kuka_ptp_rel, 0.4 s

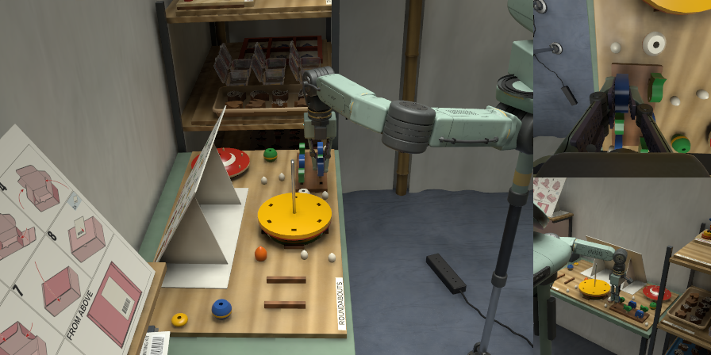R joints -27 106 91 105 75 85 22, 666 -214 96, 0 0 -100, 99 -15 0, 16. Torso joints 609. Base. Camera 935 1151 916, -7 -85 -53, -99 12 -6

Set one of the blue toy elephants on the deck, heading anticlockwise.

PTP_REL {A1 -4.30, A2 3.72, A3 0.26, A4 -4.83, A5 -3.87, A6 0.35, A7 -22.98}
GRIP(8.0)
